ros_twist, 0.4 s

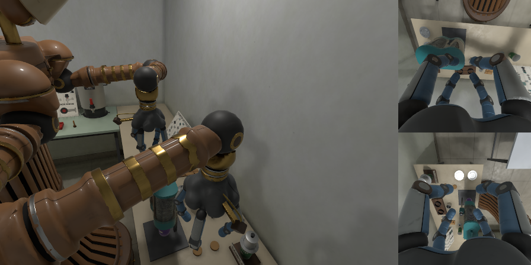R 490 -616 499, 0 0 -100, -71 71 0, 78, tips 0 -49 179, 49 0 179, 0 48 179, -49 0 179. L 424 -232 496, 2 0 -100, -76 65 -2, 44, tips 0 32 179, 31 0 179, 0 -32 179, -32 0 179. Base. Camera 313 -869 948, 40 77 -50, 91 -40 10

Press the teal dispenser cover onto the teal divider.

right_twist: {linear: {x: 0.000, y: 0.000, z: 0.000}, angular: {x: 0.00, y: 0.00, z: 0.00}}
right_gripper: {position: 0.078}
right_thumb: {thumb_x: 0.000, thumb_y: 0.000, thumb_z: 0.000}
right_index: {index_x: 0.000, index_y: 0.000, index_z: 0.000}
right_middle: {middle_x: 0.000, middle_y: 0.000, middle_z: 0.000}
right_ring: {ring_x: 0.000, ring_y: 0.000, ring_z: 0.000}
left_twist: {linear: {x: -0.041, y: 0.175, z: 0.010}, angular: {x: 0.00, y: 0.00, z: 0.00}}
left_gripper: {position: 0.045}
left_thumb: {thumb_x: 0.000, thumb_y: 0.000, thumb_z: 0.000}
left_index: {index_x: 0.000, index_y: 0.000, index_z: 0.000}
left_middle: {middle_x: 0.000, middle_y: 0.000, middle_z: 0.000}
left_ring: {ring_x: 0.000, ring_y: 0.000, ring_z: 0.000}
cmd_vel: {linear: {x: 0.000, y: 0.000}, angular: {z: 0.000}}
